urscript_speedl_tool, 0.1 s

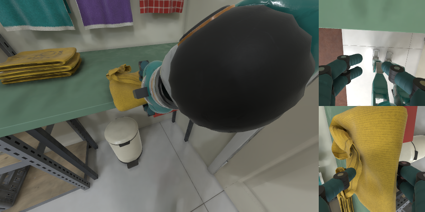R -36 165 245, -34 56 76, 23 83 -51, 46, tips 0 -34 145, 12 28 146, -12 29 147. L -278 57 106, 0 100 0, 92 0 39, 29, tips 0 24 145, 12 -23 146, -12 -23 146. Base. Head -15 42. Camera 1044, 0 67 74, 100 0 0

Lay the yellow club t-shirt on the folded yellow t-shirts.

speedl(in_tool([0.000, 0.000, 0.000, 0.00, 0.00, 0.00]), a=5) # right
rq_move(181) # right
set_thumb([0.000, 0.015, 0.000]) # right
set_index([0.000, -0.014, 0.000]) # right
set_middle([0.000, -0.014, 0.000]) # right
speedl(in_tool([0.000, 0.000, 0.000, 0.00, 0.00, 0.00]), a=5) # left
rq_move(195) # left
set_thumb([0.000, 0.000, 0.000]) # left
set_index([0.000, 0.000, 0.000]) # left
set_middle([0.000, 0.000, 0.000]) # left
set_base([0.000, 0.000, 0.00])
set_head([0.00, 0.00])
